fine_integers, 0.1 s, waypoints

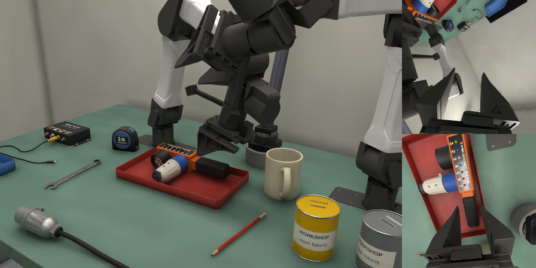R 160 -83 75, 0 -28 -96, -100 -1 0, 45. L 305 -16 292, -19 -94 -28, 74 -32 59, 58. Camera 870 395 438, -77 -53 -36, -57 82 0
16007,-8313,7469,20845,-20593,2931,4471,30506,-1642,29167,18019,6733,-7627,5799

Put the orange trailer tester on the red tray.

15957,-8062,10328,20938,-20667,2829,4471,30463,-1630,29132,17902,6756,-7697,5799
